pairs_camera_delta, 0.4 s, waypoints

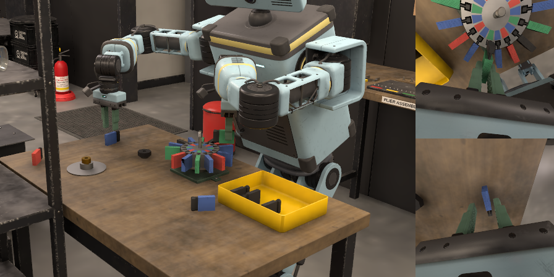R -332 -45 2019, -2 95 32, -82 -20 54, 34. L 62 -10 1769, -2 94 33, 6 -33 94, 11. Base. Camera 682, 2 -95 -32

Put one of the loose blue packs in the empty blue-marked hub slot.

R: position x=-4 y=+25 z=+10 | L: position x=+2 y=+29 z=+10 rotation rx=+0.1 ry=-0.1 rz=-0.1 grip=-11
